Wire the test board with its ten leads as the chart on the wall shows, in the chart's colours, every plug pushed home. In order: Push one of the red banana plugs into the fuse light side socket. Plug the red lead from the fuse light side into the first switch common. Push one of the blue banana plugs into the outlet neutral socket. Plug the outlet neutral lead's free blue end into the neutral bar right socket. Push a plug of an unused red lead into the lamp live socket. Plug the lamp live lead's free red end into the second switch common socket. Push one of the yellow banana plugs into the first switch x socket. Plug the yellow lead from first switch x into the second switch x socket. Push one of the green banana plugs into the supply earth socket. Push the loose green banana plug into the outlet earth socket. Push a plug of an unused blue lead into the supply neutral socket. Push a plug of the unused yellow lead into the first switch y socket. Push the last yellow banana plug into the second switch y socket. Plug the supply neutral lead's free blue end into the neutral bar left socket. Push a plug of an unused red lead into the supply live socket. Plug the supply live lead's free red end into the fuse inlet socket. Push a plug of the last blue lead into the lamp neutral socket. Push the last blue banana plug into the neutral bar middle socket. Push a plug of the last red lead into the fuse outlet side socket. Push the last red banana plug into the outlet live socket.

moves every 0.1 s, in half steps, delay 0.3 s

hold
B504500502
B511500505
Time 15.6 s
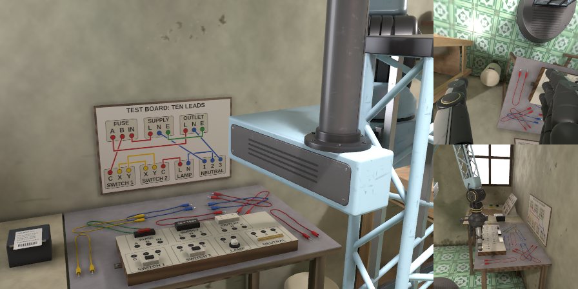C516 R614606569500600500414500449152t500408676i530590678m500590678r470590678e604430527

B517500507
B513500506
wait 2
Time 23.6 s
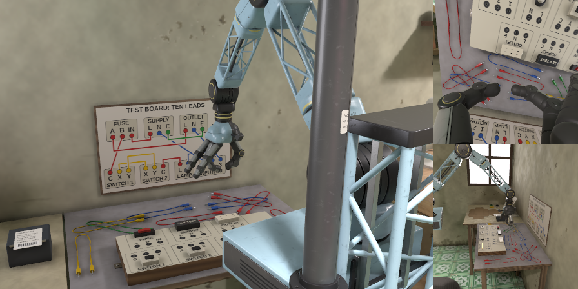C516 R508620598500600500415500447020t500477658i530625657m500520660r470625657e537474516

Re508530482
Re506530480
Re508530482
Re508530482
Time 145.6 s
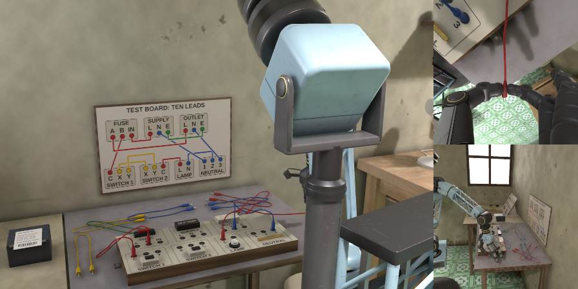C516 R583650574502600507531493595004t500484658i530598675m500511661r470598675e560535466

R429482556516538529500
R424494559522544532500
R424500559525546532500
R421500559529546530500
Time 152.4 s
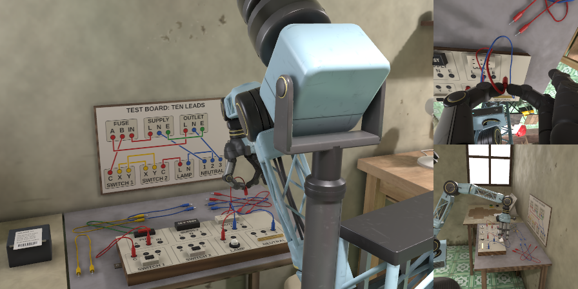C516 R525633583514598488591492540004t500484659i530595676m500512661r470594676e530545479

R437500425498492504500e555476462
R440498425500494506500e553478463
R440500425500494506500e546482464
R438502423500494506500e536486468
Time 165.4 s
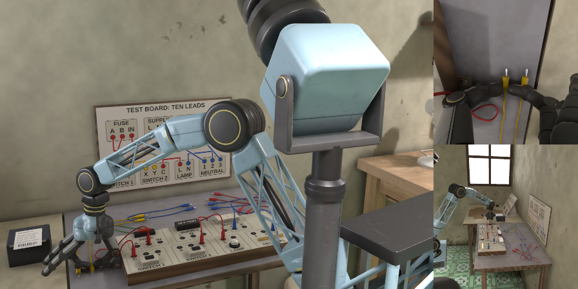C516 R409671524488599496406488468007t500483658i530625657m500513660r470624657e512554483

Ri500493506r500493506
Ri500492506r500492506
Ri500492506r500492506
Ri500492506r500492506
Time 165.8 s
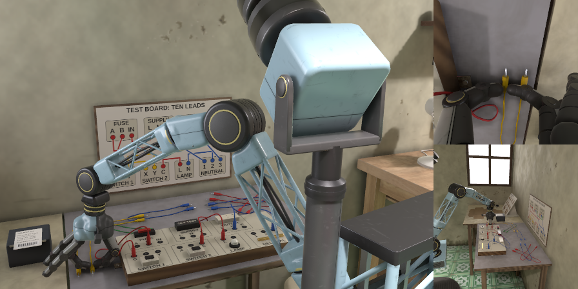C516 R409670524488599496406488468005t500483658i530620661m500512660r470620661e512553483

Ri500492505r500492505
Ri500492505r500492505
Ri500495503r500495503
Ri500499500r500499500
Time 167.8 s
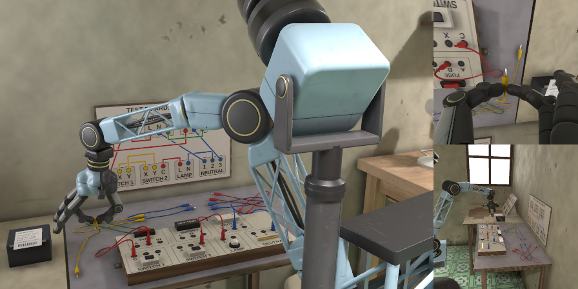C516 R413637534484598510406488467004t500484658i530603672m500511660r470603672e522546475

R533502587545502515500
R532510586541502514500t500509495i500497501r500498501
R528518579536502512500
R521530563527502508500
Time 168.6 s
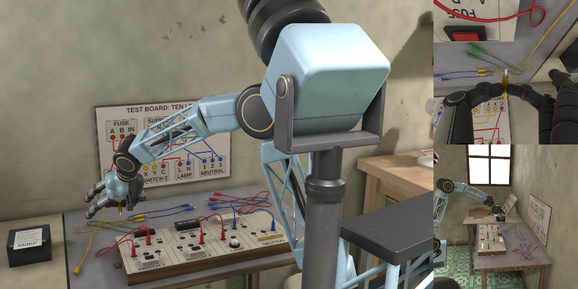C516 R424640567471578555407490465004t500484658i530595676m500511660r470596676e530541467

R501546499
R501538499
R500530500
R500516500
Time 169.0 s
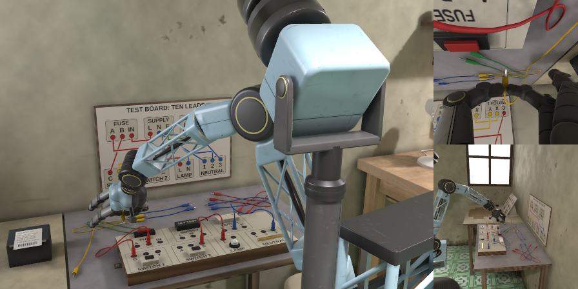C516 R424649569470576558407489465004t500484658i530595676m500511660r470595676e527543469

hold
hold
hold
hold
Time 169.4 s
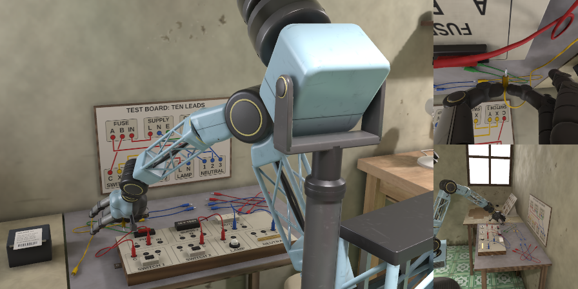C516 R424654569470576558407489465004t500484658i530595676m500511660r470595676e525544470

hold
R498496504
R497490508499500499500
R495482513
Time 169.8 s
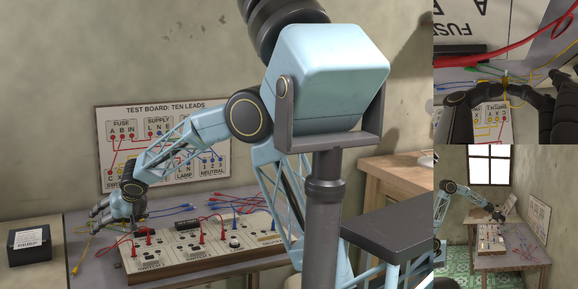C516 R424654569470576558407489465004t500484658i530595676m500511660r470595676e525544470

R495476515494500497500
R495476518483498494500
R495482521472498491500e502512548
R492490524462496486500e491524563
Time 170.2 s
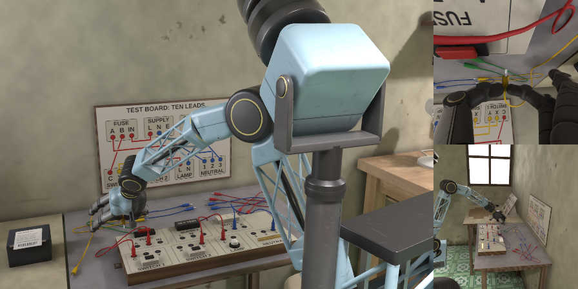C516 R424652571471577557407490465004t500484658i530595676m500511660r470595676e525544471

R488496520457494483500
R491500525452494482500
R492502524451494483500
R492514521454496483500
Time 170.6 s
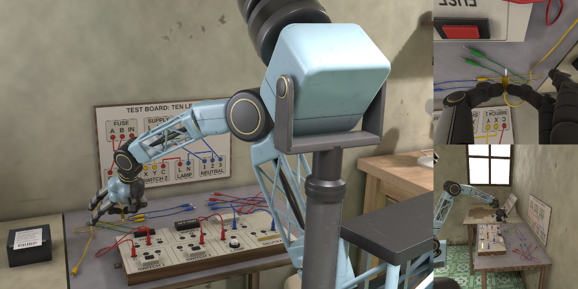C516 R422649575477590537407490465004t500484658i530595676m500511660r470595676e524548483

R492530521459496486500
R494548517468496489500
R497562514479498492500
R498566507487500495500
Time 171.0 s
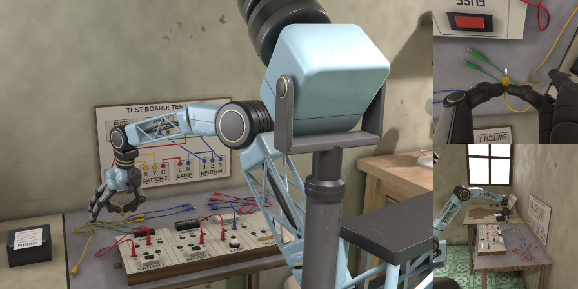C516 R421651578487599507407490465004t500484658i530595676m500511660r470595676e518560502

R499558501
R501546501
R503534500t500508496i500500501m500487492r500499501
R500520500t500503498m500494497r500499500
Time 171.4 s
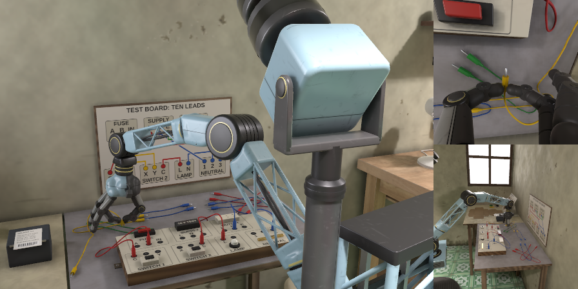C516 R420663580490599496407489466004t500484658i530595676m500511660r470595676e513568510

R500508500t500499500i500499500m500500501r500500499
Ri500499499m500501500r500501500
Rt500499500i500500499r500501500
Rt500498500m500502499
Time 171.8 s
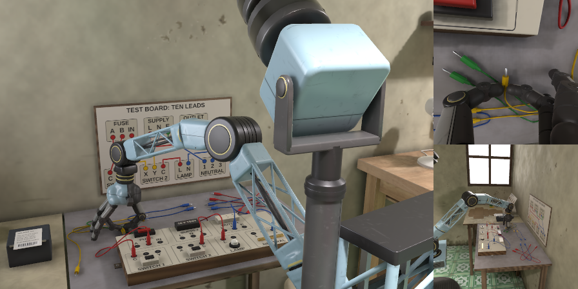C516 R420668580490599496407489466004t500484658i530595676m500511661r470594676e513569511

Rt500496500i500515493m500506500r500514493
Rt500493500i500518491m500509500r500517491
Rt500490500i500521487m500510500r500516490
Rt500488501i500516489m500511499r500513491
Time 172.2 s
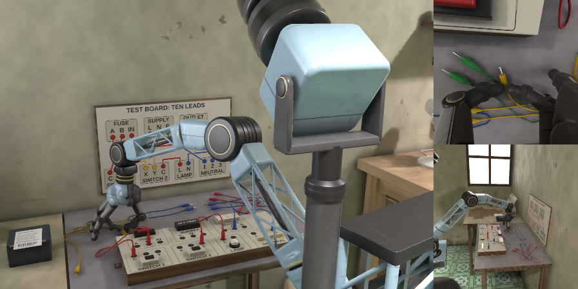C516 R420668580490599496407489466009t500482658i530598674m500514660r470599674e513569511

Rt500488501i500511492m500511500r500512490
Rt500490501i500507495m500510500r500509493
Rt500494500r500505496
hold
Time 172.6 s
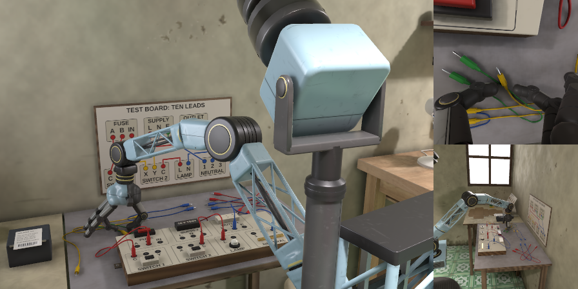C516 R420668580490599496407489466030t500472658i530620661m500525660r470618663e513569511

Rt500498499i500501499m500503500
R500498500t500495505i500502498m500505505
R500496500t500492511m500508511
R500494500t500489515m500506512
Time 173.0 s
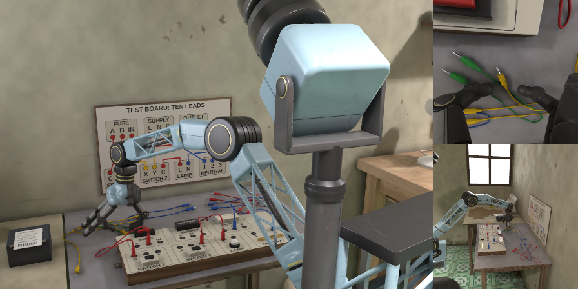C516 R420668580490599496407489466045t500465658i530623659m500533660r470624658e513569511

R500494500t500490513i500503497m500507511
R501498501t500490509m500507508
R504502502t500489505m500505504
R504506502t500490502
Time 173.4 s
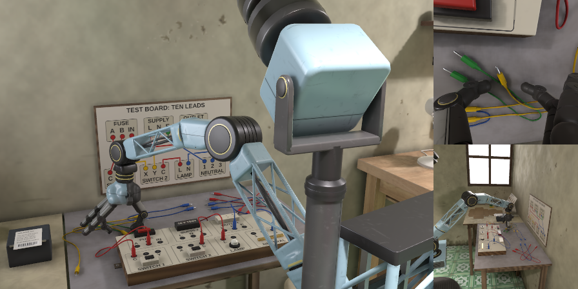C516 R420667580490599497407489466060t500459669i530622659m500542672r470625657e513569511

R504506502t500491499
R501504501
R501500501t500493499
R501490501
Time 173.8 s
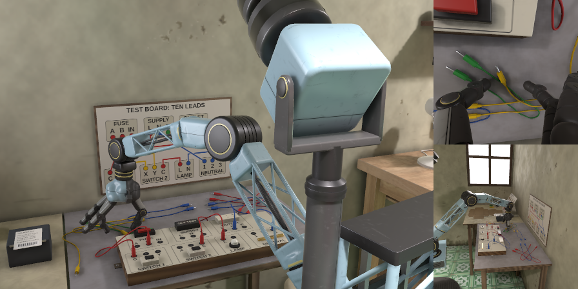C516 R420665580491600497407490465069t500456675i530622659m500548678r470625657e513569510

R501480501t500496501
R500466500t500499502
R500456500t500501502
R500446500
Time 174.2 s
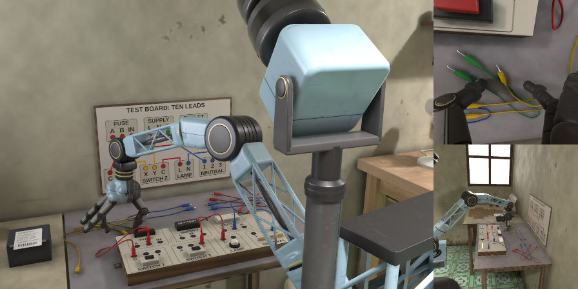C516 R421664580490599496407490466075t500449674i530622659m500548678r470625657e513569510

R500444500
R500452500
R500462500
R501476501
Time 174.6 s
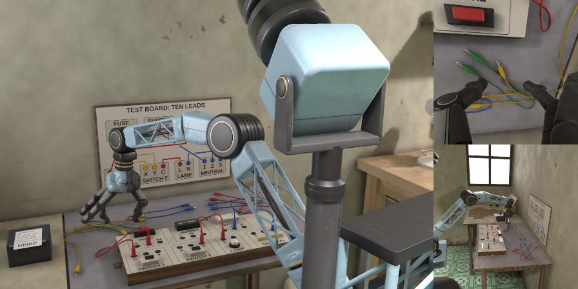C516 R421654580490599497407489466075t500450676i530622659m500548678r470625657e514567509

hold
R500498500
hold
hold
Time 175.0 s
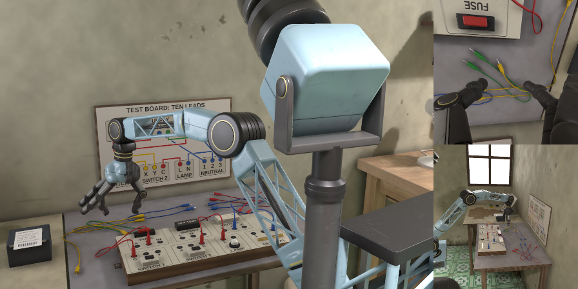C516 R421648580490599496407489466075t500450676i530622659m500548678r470625657e515566508

R500492500500488497500t500503498i500502498m500497498
R501484499500476497500t500506493m500494493
R500486497500460497500t500509488m500491488
R501498499503452497500t500510485i500503497m500491486
R500526497503454497500t500510488m500491489
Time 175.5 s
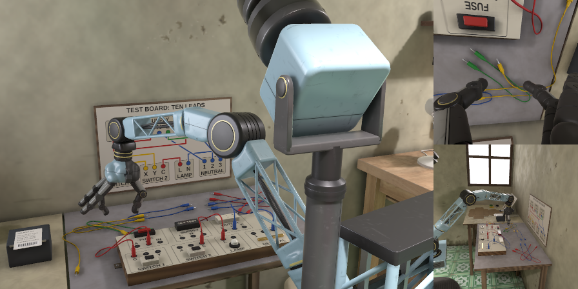C516 R420647580491600496409490461071t500452675i530622660m500546677r470625657e514567509

R500548497503464497500t500508493m500491494
R501562499501478499500m500490498
R501564499500488500500t500503500m500489500
R501556499500496500500t500503501m500495500
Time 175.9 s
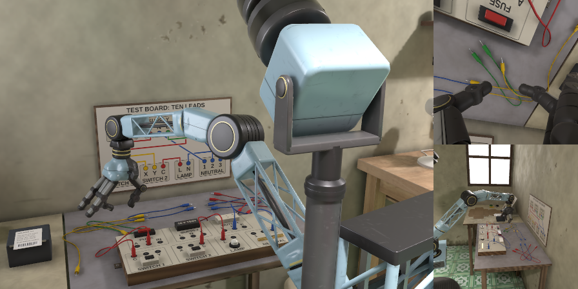C516 R421649579494600495424492435045t500464659i530621660m500533661r470625657e514569511

R500542500t500505502m500495500
R500522500t500506501
hold
Rt500504500
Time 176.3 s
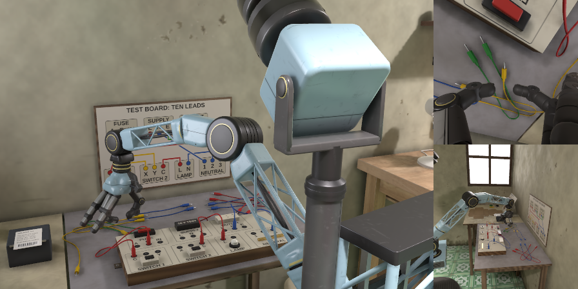C516 R421660579495600495430493429031t500469657i530621661m500523660r470625657e513570513

Rt500499500
R501500499t500501498i500503497m500496498r500498502
Rt500501499i500504496m500500501r500500499
Ri500504496m500499500r500499500
R500506500t500502501i500503497m500502501r500501499
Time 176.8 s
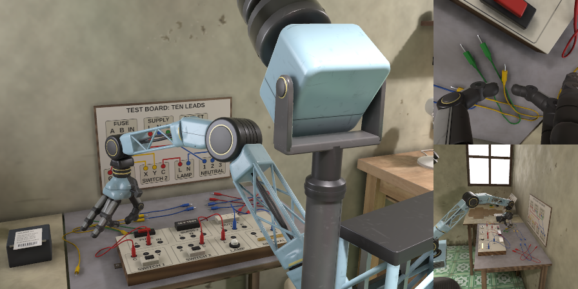C516 R421663579495600495429493429023t500475658i530621661m500521660r470625657e513571513

R500518500r500505496
R500528500t500502500i500503497m500501500r500505496
R501530501i500503497
R501524501i500503497
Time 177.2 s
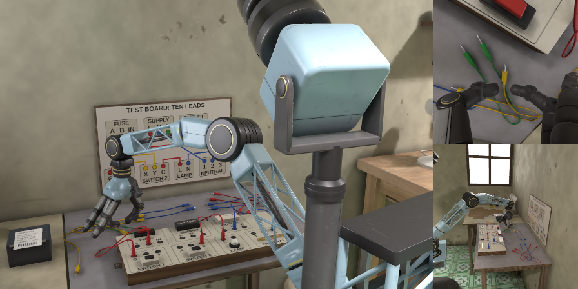C516 R421663579495600495429493429021t500475658i530620661m500519660r470620661e513571513

R500516500i500503497
R501508499
hold
hold
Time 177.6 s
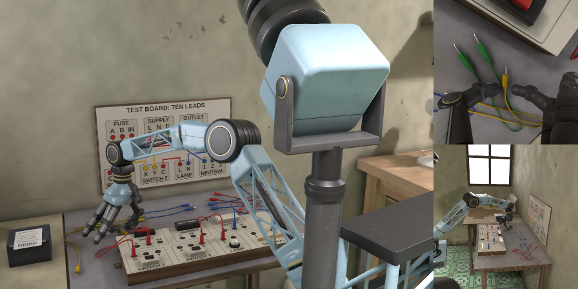C516 R421669579495600495429493430020t500477658i530617664m500520660r470624658e513572514

R500500500
Ri500506495
hold
R499498501
Ri500505496
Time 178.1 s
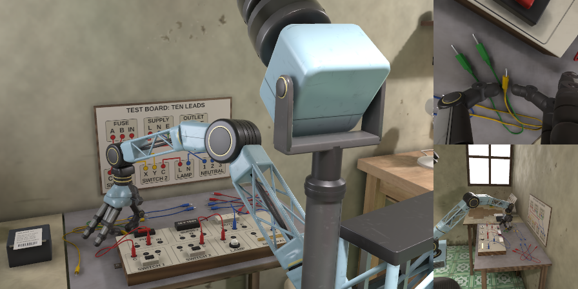C516 R421670579495600495429493430020t500477658i530616664m500520660r470623658e513572514

Ri500505496
R500500500i500505496
Rt500503500i500504496m500496500
Rt500505500m500495500
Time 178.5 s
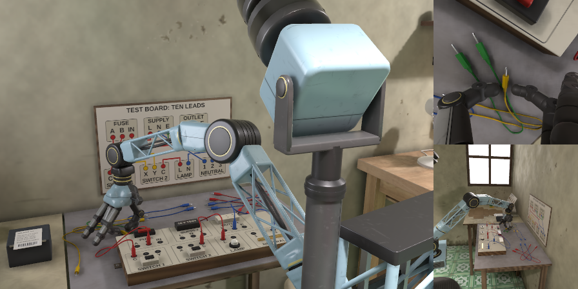C516 R421670579495600495429493429020t500477658i530620661m500520660r470623658e513572514

R500500500i500502498m500495500
Rt500504500m500495500
Rt500503500m500495500
R500500500t500503500m500495500
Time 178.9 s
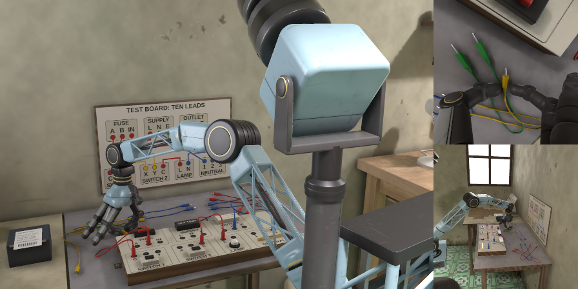C516 R421670579495600495429493429012t500481658i530621660m500516660r470623658e513572514

Rt500504500m500495500
Rt500501500m500498500
Rt500501499i500502498m500497498r500500499
Rt500502497i500498501m500495496r500496503
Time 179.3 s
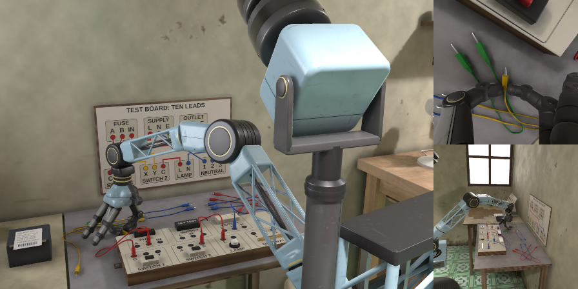C516 R421670579495600495429493429005t500483658i530621660m500512661r470623658e512572514

Rt500502498i500495504r500494505
Rt500504498i500495504m500494497r500495504
Ri500497502r500497502
Ri500498501r500498501
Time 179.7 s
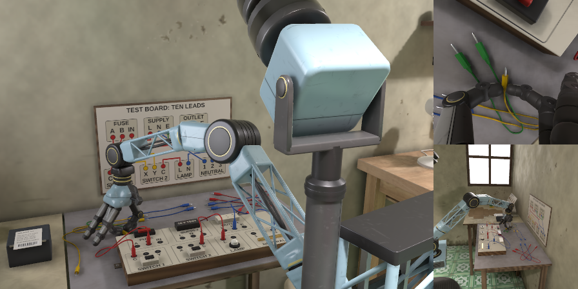C516 R421670579495600495429493429005t500483658i530618663m500511660r470617663e512572514

hold
Rt500505497m500493496
R500498500t500508496i500505496m500488494
R500496500t500511494i500505497m500483490r500504497
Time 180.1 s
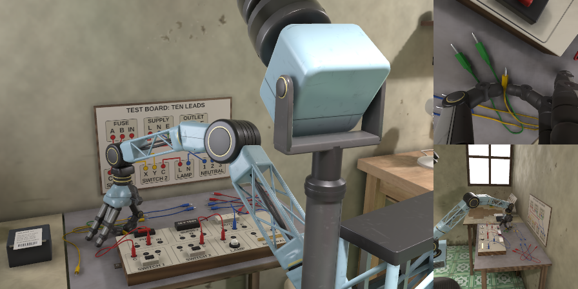C516 R421670579495600495429493429005t500483658i530608670m500511660r470608670e512572514

R500492500i500504498r500503498
R499484501i500502498r500503498
R493472504501500499500r500503498
R486460508504500496500i500497502r500502498
R477450514506500494500i500493504
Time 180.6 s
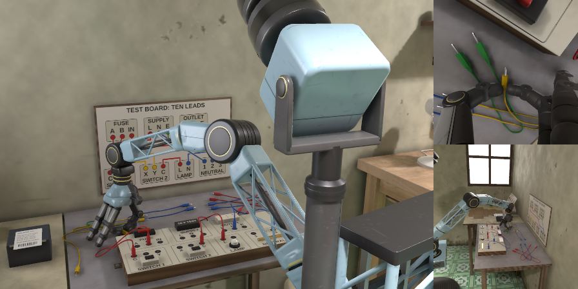C516 R421669579495600495429493429004t500483658i530608670m500511660r470606672e513572514

R471438519509500497500
R470426520513500502500
R470412520517500509500i500497502
R468404519518500516500i500497501
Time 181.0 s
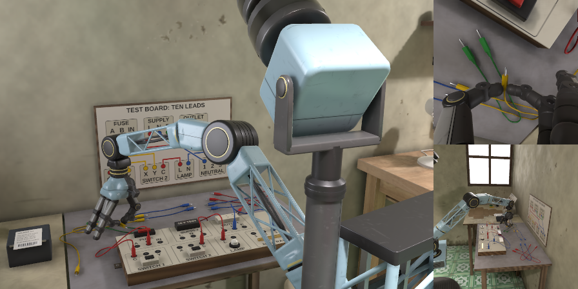C516 R418662581497600497429496429004t500483659i530605672m500511660r470603673e510573513

R470400520519500520500
R471398519518500522500
R473396518519500523500i500497501
R475398518521500522500
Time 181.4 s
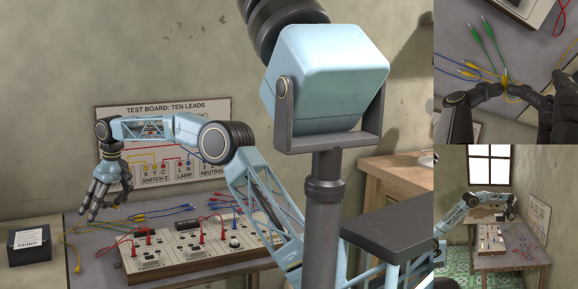C516 R412645585492599507429500429004t500483659i530600675m500511660r470602674e509571510

R478396515522500523500
R480396514522498523500
R484394512521498525500
R484394512521500525500
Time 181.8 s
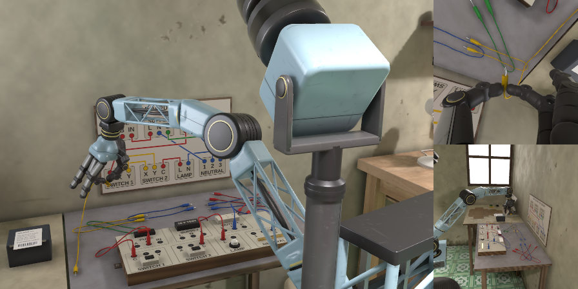C516 R406622590476595522429499429004t500483659i530596676m500511660r470602674e514564504

R483394511522500526500
R484396509522500526500
R487396510521500525500
R490396507519500520500
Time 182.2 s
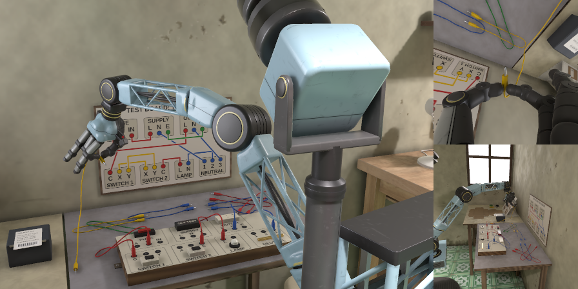C516 R402604592463587533430498428004t500483659i530596676m500511660r470602674e518559500

R493398504518500519500
R496402501517500517500
R501402501514500517500
R500402500512500516500
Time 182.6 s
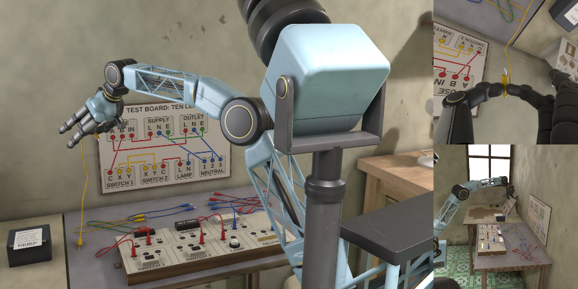C516 R399583594451575544430497428004t500483659i530596676m500511660r470602674e523554495

R501402501514500517500
R500402500515500516500
R500406500514500515500
R500418500512500513500
